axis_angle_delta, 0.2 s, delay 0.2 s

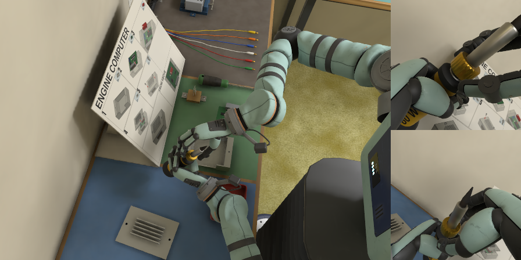R 481 -48 991, 33 37 -87, 90 15 40, 32, tips 13 17 104, 17 62 105, 3 62 105. L 520 -85 956, 37 -92 13, -91 -39 -15, 0, tips 12 -39 101, 17 -35 103, 3 -37 102. Base. Camera 458 321 1736, 3 -51 -86, -98 -17 6

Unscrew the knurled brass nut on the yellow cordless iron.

right position: 0.0 0.2 0.1; rotation: 0.41 -0.07 -0.91 39.0; gripper: 2.1; thumb: 0.0 0.5 0.0; index: 0.0 -0.6 0.0; middle: 0.0 -0.6 0.0
left position: 0.0 0.1 0.0; rotation: 0.78 0.58 0.22 0.1; thumb: 1.5 -3.0 -2.1; index: -0.3 2.6 -2.1; middle: 0.2 0.9 -0.6
base: 0.0 0.0 0.0
